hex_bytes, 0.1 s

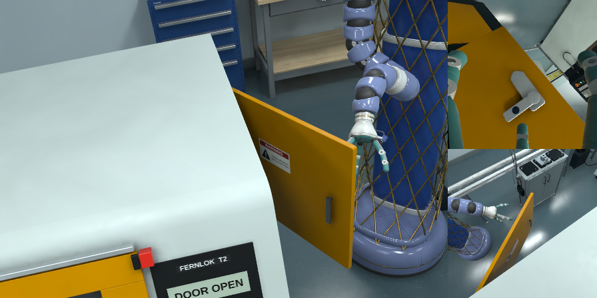R 309 1020 1198, -23 62 -75, 4 -76 -65, 142, tips 0 -82 147, 71 41 147, -71 41 147. Camera 2177, -8 60 80, 99 13 0

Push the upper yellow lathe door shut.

7B482784C800800800000800800800800800800800800800
